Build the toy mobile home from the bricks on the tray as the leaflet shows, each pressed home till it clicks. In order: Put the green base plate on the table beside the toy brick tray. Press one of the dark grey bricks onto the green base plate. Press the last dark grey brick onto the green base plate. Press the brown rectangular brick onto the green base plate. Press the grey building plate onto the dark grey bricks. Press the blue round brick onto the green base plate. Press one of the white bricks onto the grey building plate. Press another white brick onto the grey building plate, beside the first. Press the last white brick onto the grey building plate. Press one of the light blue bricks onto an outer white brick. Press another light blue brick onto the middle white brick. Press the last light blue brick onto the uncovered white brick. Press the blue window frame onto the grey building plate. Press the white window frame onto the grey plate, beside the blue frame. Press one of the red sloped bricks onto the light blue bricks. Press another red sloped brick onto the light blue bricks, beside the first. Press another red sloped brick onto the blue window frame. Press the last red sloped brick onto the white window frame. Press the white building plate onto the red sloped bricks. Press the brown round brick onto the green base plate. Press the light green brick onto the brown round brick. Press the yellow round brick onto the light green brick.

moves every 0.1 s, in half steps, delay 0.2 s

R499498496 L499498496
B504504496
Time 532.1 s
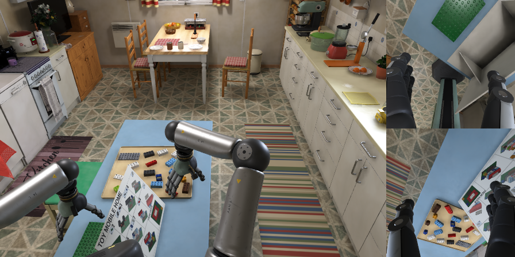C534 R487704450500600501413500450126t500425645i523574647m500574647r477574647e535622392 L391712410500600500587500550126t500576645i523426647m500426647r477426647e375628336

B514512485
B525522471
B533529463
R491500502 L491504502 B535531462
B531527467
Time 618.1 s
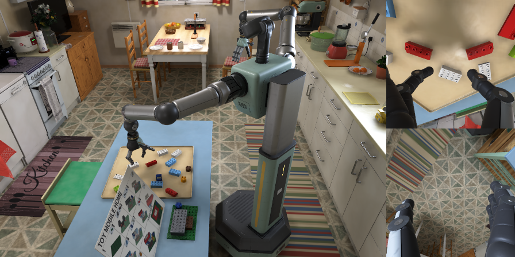C534 R586680748500600501424501435126t500425645i523574647m500574647r477574647e648598700 L411754553500600501435501424059t500539645i523397629m500462647r477398629e471654508

L484528518
L497518505
L502504499
hold
hold
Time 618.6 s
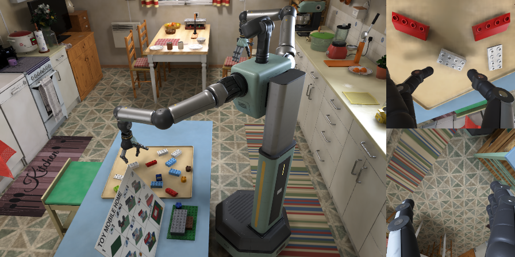C534 R586680748500600501424500435126t500425645i523574647m500574647r477574647e649598700 L403760560501600500435501424059t500539645i523397629m500462647r477398629e464669521

L504514499
L504530499
L506536498
L506530498
L507524499
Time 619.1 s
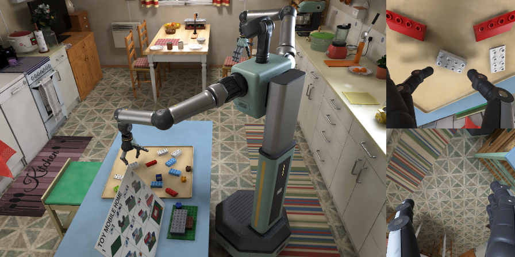C534 R586680748500600501424500435126t500425645i523574647m500574647r477574647e648598700 L402764560500600500435500424059t500539645i523397629m500462647r477398629e464671522

L507516499
hold
L506502498
L506500498t500498500m500502500
Lt500495500m500505500
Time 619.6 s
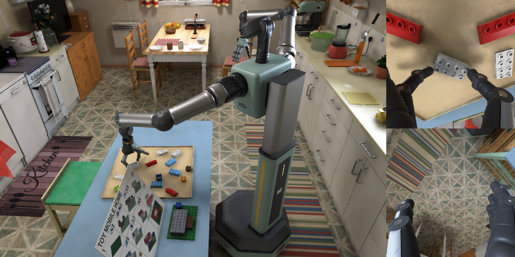C534 R586680748500600501424500435126t500425645i523574647m500574647r477574647e648598700 L403769560500600500435500424059t500539645i523397629m500462647r477398629e464673523

Lt500491500m500509500
Lt500489500m500511500
Lt500498499m500503499
Lt500493498i500503503m500510498r500503503
Lt500493498i500506505m500511497r500506505
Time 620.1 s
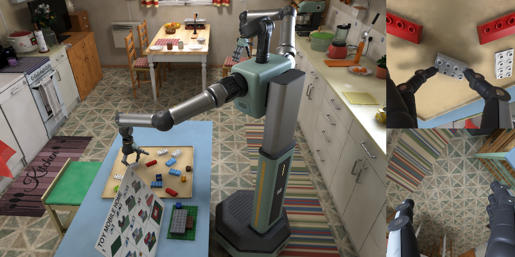C534 R586680748500600501424500435126t500425645i523574647m500574647r477574647e648598700 L403768560500600500435500424044t500531645i523397629m500470647r477398629e464673523

Lt500492499i500506505m500512498
Lt500493499i500506505m500512498r500506505
Lt500492498i500506505m500513497r500506505
Lt500491498i500506505m500514496r500507505
L506498498t500490498m500516496r500505503
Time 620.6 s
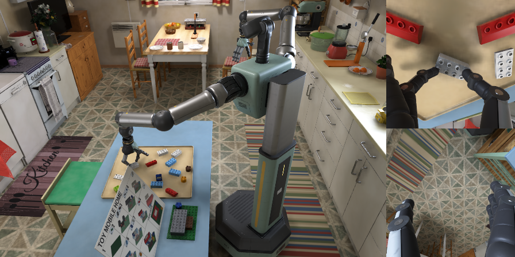C534 R586680748500600501424500435126t500425645i523574647m500574647r477574647e648598700 L403769560500600500435500424040t500529644i523404635m500472646r477404635e464673523

L509478495
L515458490t500489497i500502501m500517495r500505503
L538448470i500502501r500507504
L566452448498502501500
L586464432498508501500t500490497i500504502m500516495r500506503
